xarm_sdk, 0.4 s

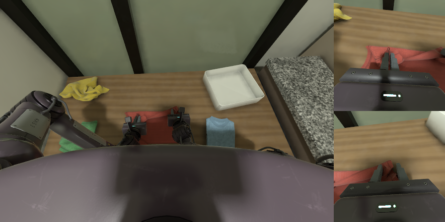R 450 -55 35, 82 4 -57, 4 -100 0, 40. L 398 159 46, 82 4 -57, 5 -100 0, 5. Base. Head 0 64. Camera 116 1 725, 44 0 -90, 0 -100 0
right.set_servo_cartesian([450.0, -55.3, 34.9, -179.9, -55.1, 2.5])
right.set_gripper_position(306)
left.set_servo_cartesian([398.1, 158.5, 46.2, 179.9, -55.0, 2.8])
left.set_gripper_position(36)
base.move(0.0, 0.0, 0.0)
head.move(0.1, 64.0)

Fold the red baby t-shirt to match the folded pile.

right.set_servo_cartesian([449.8, -53.8, 34.6, -179.9, -55.1, 2.4])
left.set_servo_cartesian([398.2, 158.3, 46.2, 179.9, -55.0, 2.7])
left.set_gripper_position(50)
base.move(-0.2, 0.1, 0.0)
